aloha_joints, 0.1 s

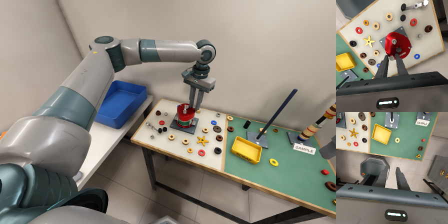R joints 120 52 -91 126 -61 98 71, 435 -247 1047, 0 0 -100, 8 -100 0, 29. L joints 100 30 -95 95 98 -89 -134, 633 136 904, 0 0 -100, 31 95 0, 26. Torso joints 587. Base. Camera 130 36 1318, 66 33 -68, 44 -90 0
[1.743, 0.523, -1.660, 1.650, 1.715, -1.555, -2.332, 0.20, 2.102, 0.916, -1.585, 2.196, -1.071, 1.704, 1.237, 0.22, 0.587, 0.000, 0.000, 0.000]

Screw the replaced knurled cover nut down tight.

[1.763, 0.520, -1.693, 1.650, 1.731, -1.533, -1.698, 0.20, 2.101, 0.916, -1.586, 2.197, -1.072, 1.703, 1.237, 0.22, 0.587, 0.000, 0.000, 0.000]
